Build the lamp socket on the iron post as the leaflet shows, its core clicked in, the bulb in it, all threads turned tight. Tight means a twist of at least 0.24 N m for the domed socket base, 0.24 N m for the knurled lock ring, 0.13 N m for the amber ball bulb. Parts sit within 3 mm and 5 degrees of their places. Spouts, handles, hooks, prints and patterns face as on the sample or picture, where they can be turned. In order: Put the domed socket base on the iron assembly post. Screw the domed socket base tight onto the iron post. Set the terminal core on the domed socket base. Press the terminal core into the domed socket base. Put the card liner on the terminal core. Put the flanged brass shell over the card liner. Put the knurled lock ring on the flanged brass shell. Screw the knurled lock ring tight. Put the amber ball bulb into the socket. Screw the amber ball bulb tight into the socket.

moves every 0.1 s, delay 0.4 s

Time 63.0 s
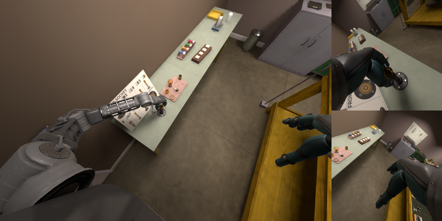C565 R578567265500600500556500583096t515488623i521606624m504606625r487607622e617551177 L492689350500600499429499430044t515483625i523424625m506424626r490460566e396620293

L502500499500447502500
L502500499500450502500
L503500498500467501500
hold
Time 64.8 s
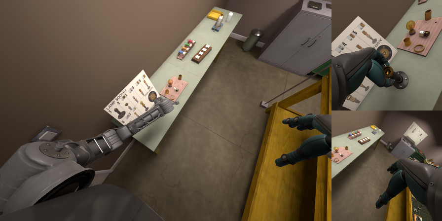C565 R578567265500600500556500583096t515488623i521606624m504606625r487607622e617551177 L493689351500600499549499413044t515483625i523424625m506424626r490460566e431641275

L500501499500515500500t500495500i500499500m500499500
L500501499500530499500t500495499i500503500m500503499e465494506
L500501499500543499500t501487496i499507498m500508497r500500497
L499500500501550499500t502481494i499512497m500513496
L500500500500552499500t501479494r500500497e449473522
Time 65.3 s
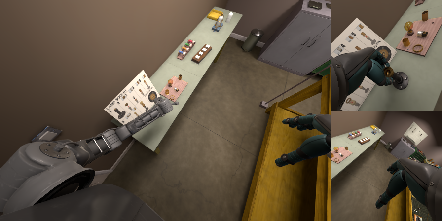C565 R577567265500600500556500583096t515488623i521606624m504606625r487607622e617551177 L493689351500600499544500410036t515478625i524427626m506427626r490460566e429641275

L499500500500552499500r500500497
L499499500500551499500i499510498
L500499500500547499500r500500497
L500500500500543499500m500512496r500499497
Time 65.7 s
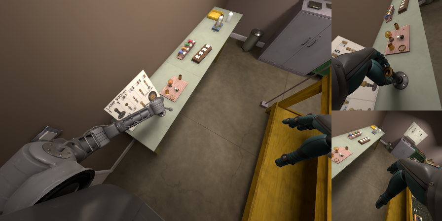C565 R577567265500600500556500583096t515488623i521606624m504606625r487607622e617551177 L493689351500600500490500400033t516476624i524429625m506428625r490460564e412636278

L500500501499540499500t501482496i499508499m500511497
L500499501499538499500t501484496i499507498m500509497r500499497e503475527
L500499501500536499500t501483495m500510497
L500500501500537499500t501480495i499509498m500511497r500499498
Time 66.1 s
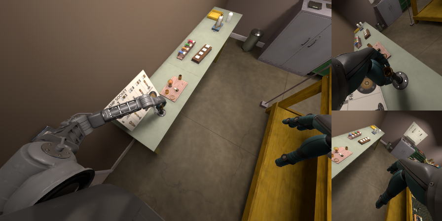C565 R577567265500600501556500583096t515488623i521606624m504606625r487607622e617551177 L492690350499600500427499432032t515476624i524429625m506428625r490460561e397622291

L501500501500541499500t501479494
L501499501500544500500i498510498r500499499
L501499501500548500500t500480495
L502500501499551500500
